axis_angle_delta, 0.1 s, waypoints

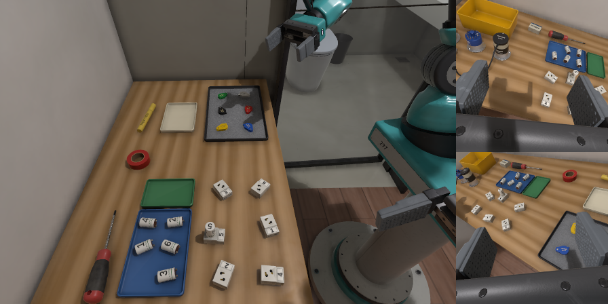R 466 -309 260, 82 49 -31, 49 -87 -9, 94. L 519 248 291, 94 0 -35, 0 -100 0, 94. Camera 717 304 552, -10 -68 -73, -99 17 -2

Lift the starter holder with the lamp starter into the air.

stay
